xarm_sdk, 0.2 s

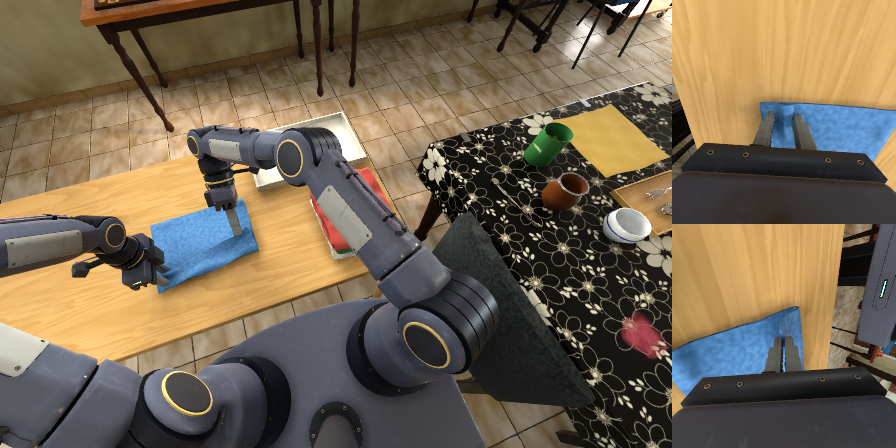R 457 103 40, -64 4 -77, -77 -1 64, 4. L 402 300 19, -2 -4 -100, 100 2 -2, 26. Base. Camera 35 -20 726, 45 -16 -88, -33 -94 0
right.set_servo_cartesian([456.9, 102.7, 39.7, 140.1, 2.3, -91.0])
right.set_gripper_position(28)
left.set_servo_cartesian([402.1, 300.4, 18.9, -178.8, 2.0, 91.0])
left.set_gripper_position(204)
base.move(0.0, 0.0, 0.0)

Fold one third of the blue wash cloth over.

right.set_servo_cartesian([456.9, 102.8, 39.8, 140.1, 2.3, -91.0])
right.set_gripper_position(49)
left.set_servo_cartesian([399.6, 300.4, 18.0, -178.8, 2.1, 90.6])
left.set_gripper_position(193)
base.move(-0.1, -0.1, 0.0)
